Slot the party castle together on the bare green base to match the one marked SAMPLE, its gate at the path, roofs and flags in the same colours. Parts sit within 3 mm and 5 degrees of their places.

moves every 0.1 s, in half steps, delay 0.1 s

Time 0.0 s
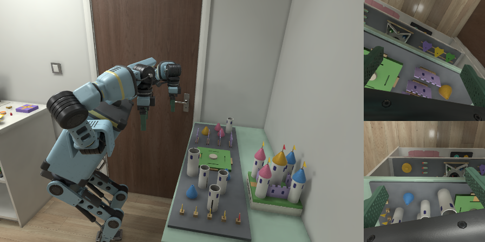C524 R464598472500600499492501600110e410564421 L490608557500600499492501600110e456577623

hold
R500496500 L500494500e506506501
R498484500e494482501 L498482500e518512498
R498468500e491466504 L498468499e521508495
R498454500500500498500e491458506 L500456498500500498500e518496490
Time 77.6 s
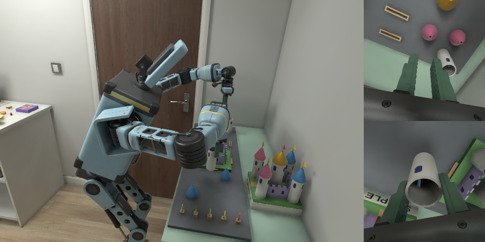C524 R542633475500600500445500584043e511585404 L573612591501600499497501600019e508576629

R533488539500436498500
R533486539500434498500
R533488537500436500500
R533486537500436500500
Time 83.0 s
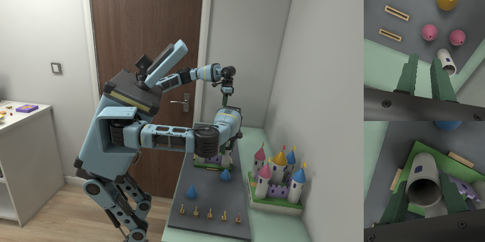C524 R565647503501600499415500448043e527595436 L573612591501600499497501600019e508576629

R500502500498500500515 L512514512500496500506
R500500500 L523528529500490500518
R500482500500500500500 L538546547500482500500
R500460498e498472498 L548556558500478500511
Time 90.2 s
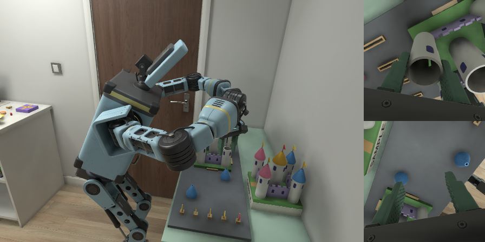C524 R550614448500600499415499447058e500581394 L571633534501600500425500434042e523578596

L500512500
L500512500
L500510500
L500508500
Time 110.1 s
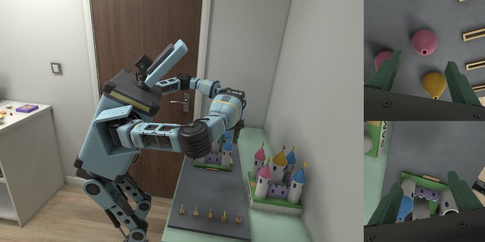C524 R556619470500600499408500461064e514580411 L575648596500600499439499421062e507587633

R475486415e452502440
R480490429500498500500e458502455
R484492445e467500467 L500500500
R487496462
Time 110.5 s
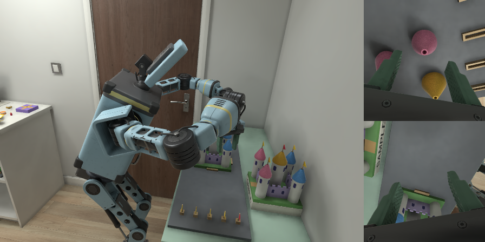C524 R551616453501600500408501460064e504581397 L575648596500600499439499421062e507587633

R493492474
R496498486
hold
hold
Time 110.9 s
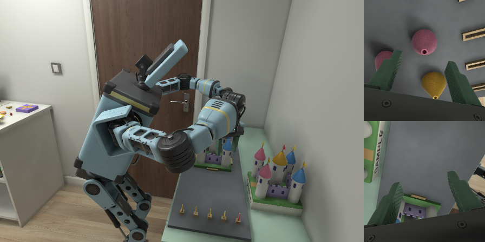C524 R549615448500600500408500460064e500582393 L575647596500600499439499421062e507587633

hold
L500520498
L500540498500502500500
L500554500
L500558500500500500496
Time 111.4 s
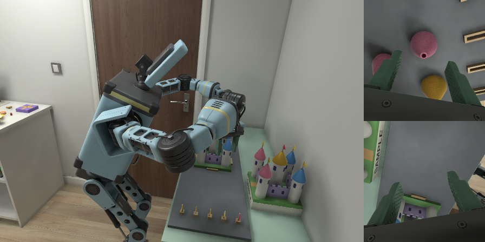C524 R549615448500600500408500460064e500582393 L575652596500600499439499421062e508589633

L500560500
L500552500500500500496
L500540500
L500526500498500500496
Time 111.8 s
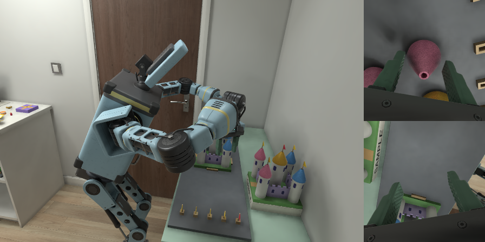C524 R550615448500600500408500460064e500582393 L575665596500600499439499421054e509595632

L500514500
L500504500500500498496
hold
hold
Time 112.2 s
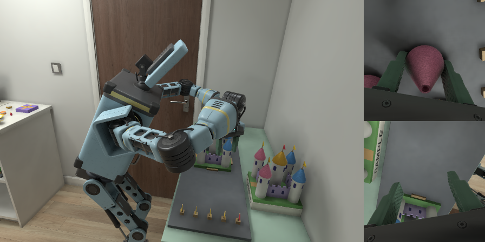C524 R550615448500600500408500460064e500582393 L575668596500600499439499421049e509597632

L500500500500500500496
hold
L500496500
L502478500
L500454498500498500500e496472502
L494428488
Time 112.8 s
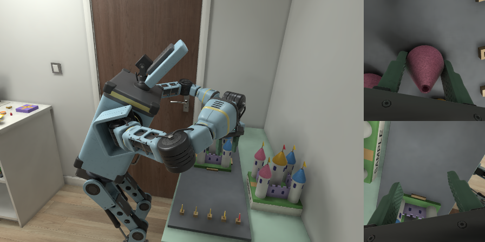C524 R550615448500600500408500460064e500582393 L575666596500600499439499421048e509596632

L487414472
L476418445
L467428423
L459444409
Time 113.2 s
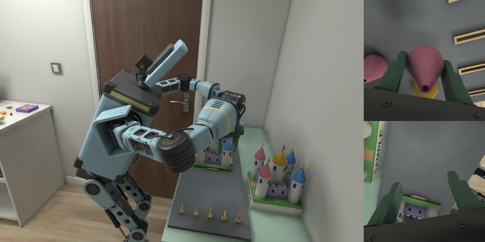C524 R549615448500600500408500460064e500582393 L571647587501600499439500421048e508585631

L455458404500500502500e517470469
L453464402e519468463
L453464398e519470457
L453464398e522474453
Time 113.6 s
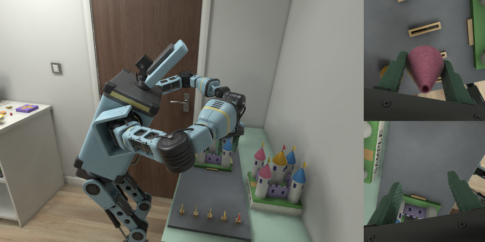C524 R550615448500600500408500460064e500582393 L561637565500600499439499421048e512578623

L453464400e522474447
L455462400e520470441
L455464402e518470437
L453464400
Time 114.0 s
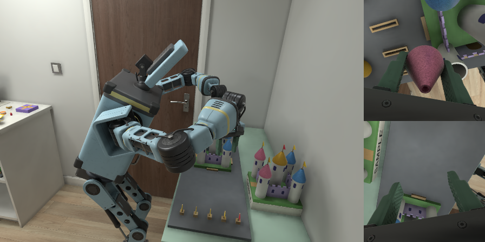C524 R550615448500600500408500460064e500582393 L552630546500600499439499421048e516574614

L453464400
L453466400
L455474402
L461502413500500502500
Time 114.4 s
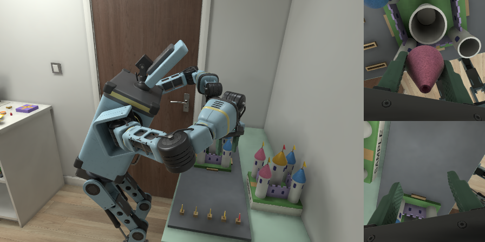C524 R550615448500600500408500460064e500582393 L541622523500600499439499421048e519567598

L466528429
L478546455500500500500e507510460
L491552480
L496542494
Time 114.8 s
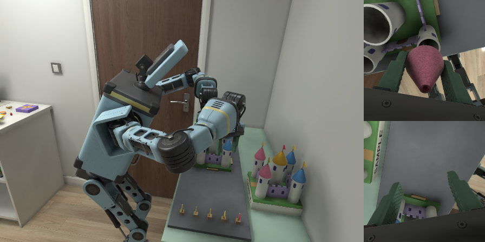C524 R550615448500600500408500460064e500582393 L534627508499600500439499421048e521568584

L498530500
L500514500
L500504500
hold
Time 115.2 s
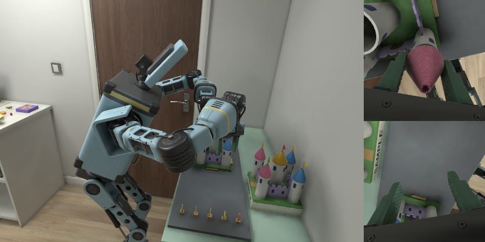C524 R550615448500600500408500460064e500582393 L534634507499600500439499421048e522571583

hold
L498502502
L496504502498502500500
L494508502498502502500
L496508502
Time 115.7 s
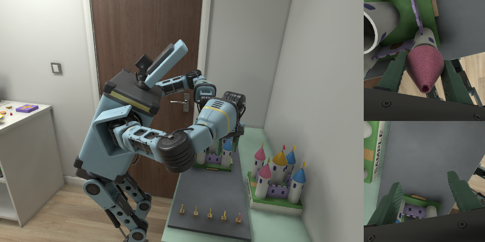C524 R550615448500600500408500460064e500582393 L533635507499600499439499421048e522571584

L498510500
L500510500
L500510500
L500510500
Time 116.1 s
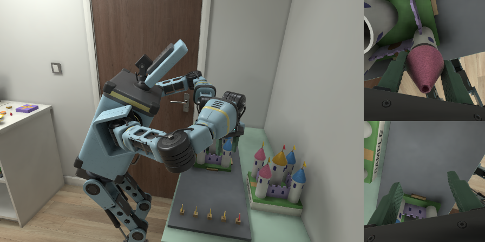C524 R550615448500600500408500460064e500582393 L533637507498600499439498421048e523572584

L500510500
L500510500
L500510500
L500510500
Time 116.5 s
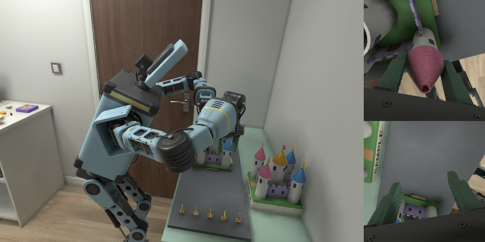C524 R550615448500600500408500460064e500582393 L533639507498600499439498421048e523573584

L500508502
L500506502
hold
hold
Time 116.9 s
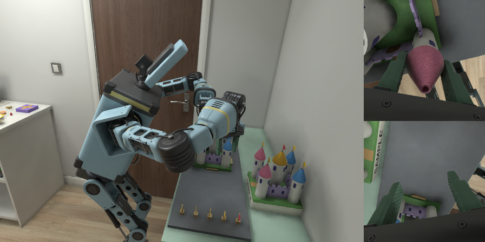C524 R549615448500600500408500460064e500582393 L533640507499600499439498421048e523574584

L500502500500500500516
hold
hold
hold
L500492500
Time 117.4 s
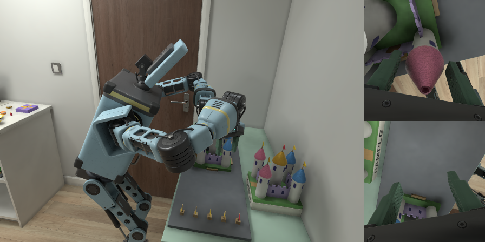C524 R550615448500600500408500460064e500582393 L533641507499600499438498421064e523574584

L500474500
L502450502
L506424510
L511418530
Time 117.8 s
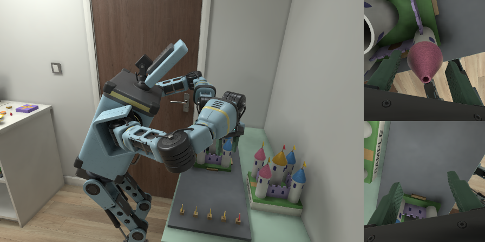C524 R550615448500600500408500460064e500582393 L533635508499600499439498421064e522572584

L522436563
L533468589e483488575
L537502601
L536522603
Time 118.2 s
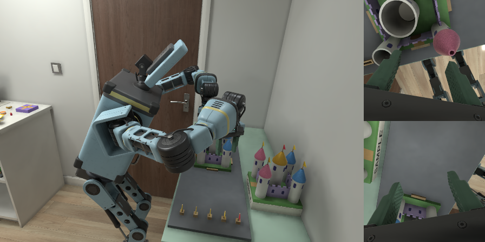C524 R549615448500600500408500460064e500582393 L538621523499600498438498421064e518567601

L538530603
R500500500 L538530603
L536528603
L536528603e470518567
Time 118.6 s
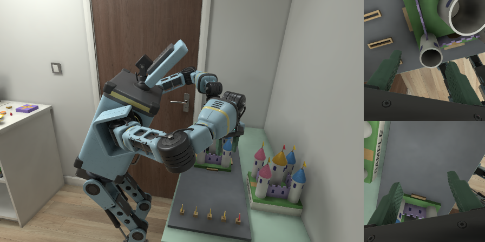C524 R550615448500600500408500460064e500582393 L546627543499600498438498421064e515572615

L536530603502500498500e468520563
L539528601e470526557
L536530603e470530553
L538528603e470522545
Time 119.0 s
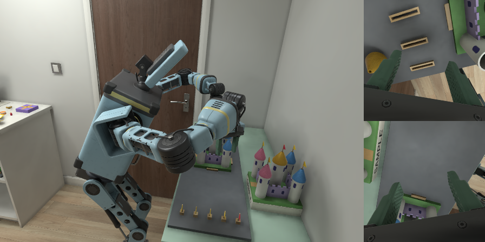C524 R550614448500600500408500460064e500582393 L555634569500600499438499421064e506579632

L536532603e473522539
L538526603
L536528603
L537528599500500498500
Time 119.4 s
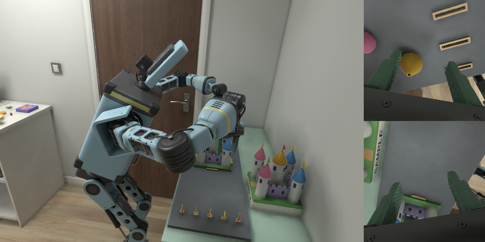C524 R550615448500600500408500460064e500582393 L563640589499600499438499421064e502583638

L533526591
L529522579
L524518565
L518514551
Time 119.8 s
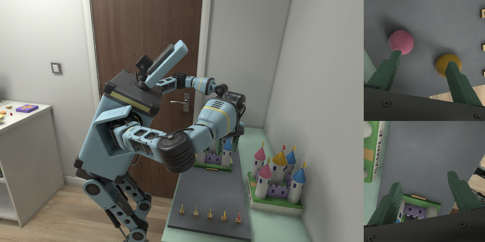C524 R550615448500600500408500460064e500582393 L571646611500600498438499421064e499588642

L513508536e500500500
L507506522e502494498
Le500500500
L502502502
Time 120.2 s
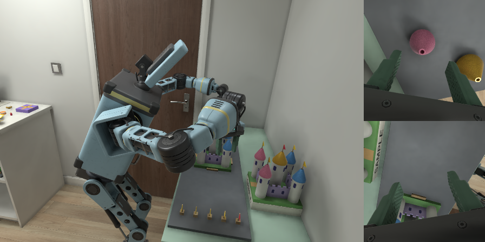C524 R550615448500600500408500460064e500582393 L573648618500600498438499421064e499588642

hold
hold
L500520498502500500500
L500540498
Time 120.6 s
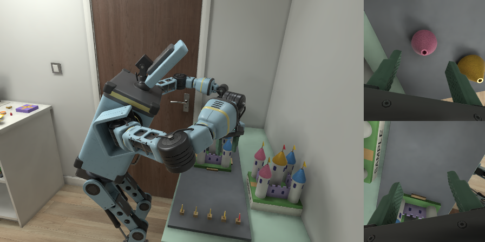C524 R550615448500600500408500460064e500582393 L573648619500600499438499421064e499589642

L500554498
L502558500500500498496
L500558500
L498550500
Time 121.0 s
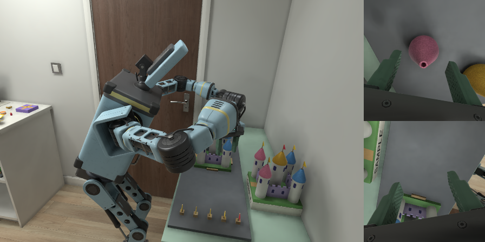C524 R550615448500600500408500460064e500582393 L574659618501600500438500421064e500593642

L500540500500500500496
L500528500
L500514500500502500496
hold
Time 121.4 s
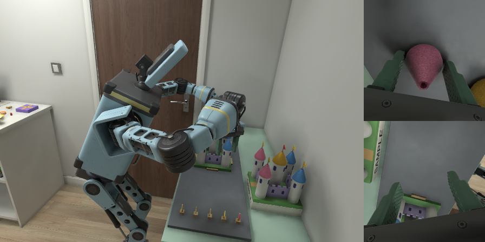C524 R550615448500600500408500460064e500582393 L573668618501600500439500421056e501597641

L500498500500500500496
hold
L500500500500500500496
hold
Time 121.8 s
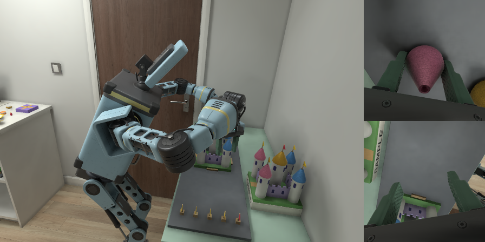C524 R550615448500600500408500460064e500582393 L573668618501600500438500422048e501597641

L500496500
L500478498500498498506
L496460490e496478504
L483452461e496468502
L470452431
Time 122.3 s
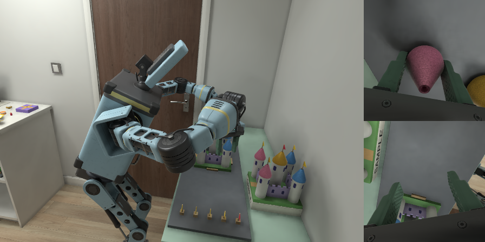C524 R550615448500600500408500460064e500582393 L573662616502600500439501421048e500593642

L461456413500500502500
L457458404
L455460400
L455460398
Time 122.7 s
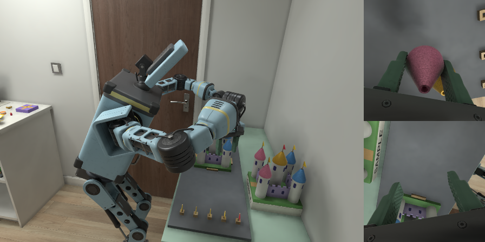C524 R550615448500600500408500460064e500582393 L564653597501600500439501421048e501588640

L455460400e521470473
L457460402
L457460400
L455460400498502502500
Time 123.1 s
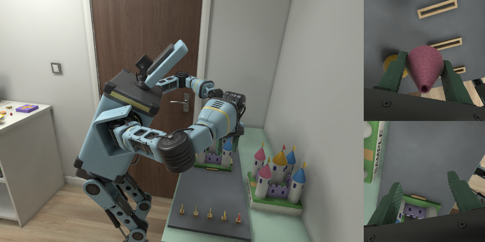C524 R550615448500600500408500460064e500582393 L555645578501600500439501421048e504583636

L457460400
L457462402e528464445
L461466413e526466443
L465470423
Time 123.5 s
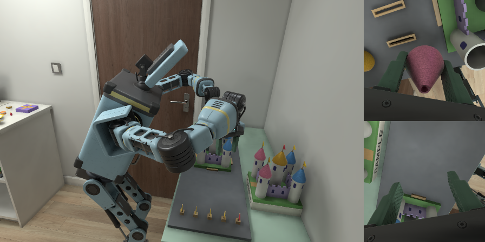C524 R550615448500600500408500460064e500582393 L545636555500600500438500422048e511577625

L472482435
L478498449
L487510472
L496518490
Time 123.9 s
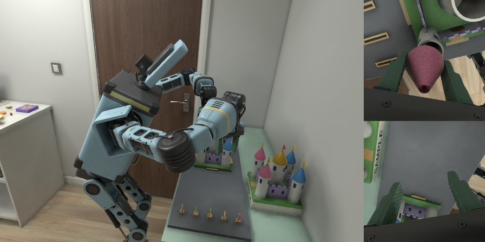C524 R550615448500600500408500460064e500582393 L538632540500600500438500422048e516573614

L500514498
hold
hold
hold
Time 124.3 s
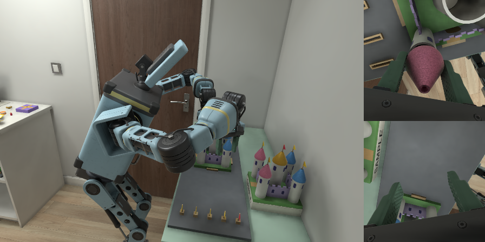C524 R550615448500600500408500460064e500582393 L538635539500600499438500422048e516574613

L500502502
L500506504502502500500
L500510504
L500510502
L500510500
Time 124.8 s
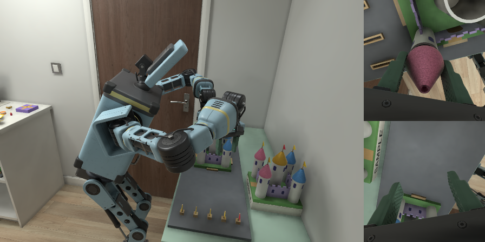C524 R550615448500600500408500460064e500582393 L538636540500600500437500422048e516575614

L500510500
L500512500
L500512500
L500510502
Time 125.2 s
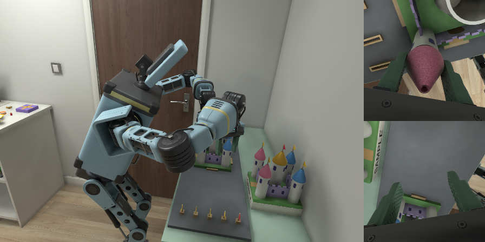C524 R550615448500600500408500460064e500582393 L538638540500600500437500422048e517576614

L498510502
L498508500
L500504500
hold
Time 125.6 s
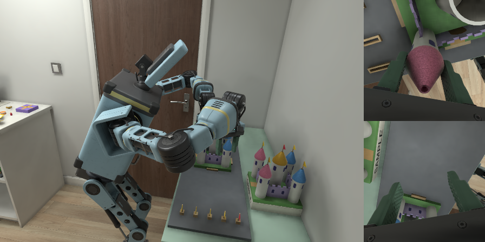C524 R550615448500600500408500460064e500582393 L538640540500600500437500422048e517577614

hold
L500502500500500500516
hold
hold
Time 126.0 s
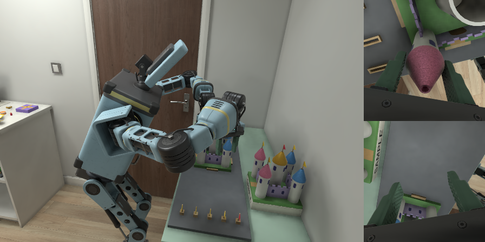C524 R550615448500600500408500460064e500582393 L538641540500600500437501422064e517577614

hold
L500490500
L500470500
L502446506
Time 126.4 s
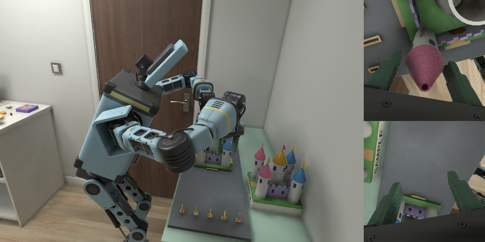C524 R550615448500600500408500460064e500582393 L538639540500600500437500422064e517577614

L505424520e480460513
L510428546500500500503
L515458581
L520490605500500502503
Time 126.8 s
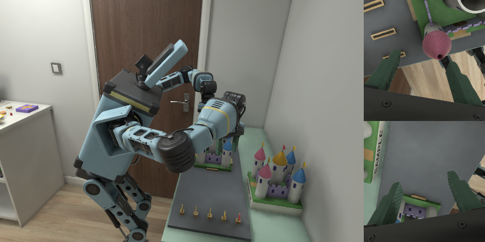C524 R549615448500600500408500460064e500582393 L540625547501600500437501422067e512570618

L522508613
L520514613
L518516613e448522566
L520518613500500498504e448522558
